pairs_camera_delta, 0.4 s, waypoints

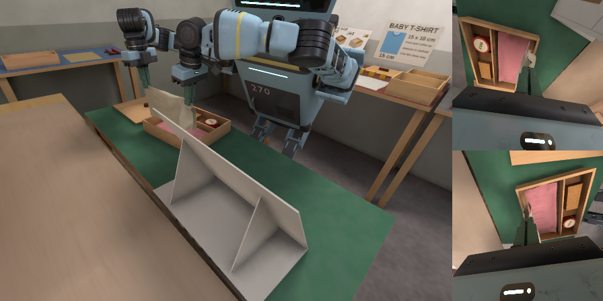R -297 -248 843, 6 85 52, 60 -45 67, 2. L -123 -163 744, -15 75 64, -59 45 -67, 3. Base. Camera 1286, 5 -81 -58

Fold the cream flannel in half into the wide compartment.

R: position x=+2 y=+14 z=+7 rotation rx=+0.0 ry=-0.4 rz=-0.3 grip=-1 | L: position x=+1 y=+6 z=+14 rotation rx=-0.1 ry=+0.0 rz=+0.0 grip=-1 | base forward=+0 left=+0 turn_left=+0.0
